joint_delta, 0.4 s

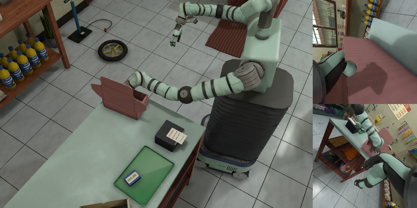R joints 54 46 -30 104 110 -88 3, 493 -102 969, 2 10 -100, 26 96 10, 44, tips 13 11 105, 18 67 105, 3 67 106. L joints 62 28 -37 45 29 -64 31, 715 314 819, 8 53 -85, -99 14 0, 41, tips 12 -10 105, 18 -64 105, 3 -64 105. Torso joints 237. Base. Camera 218 1237 2180, 17 -57 -80, -95 -30 2

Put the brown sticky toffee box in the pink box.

R500500500500500500500499t500500500i500501500m500500500 L497503501505501497500505t500500500i500497500m501496500 B500500500
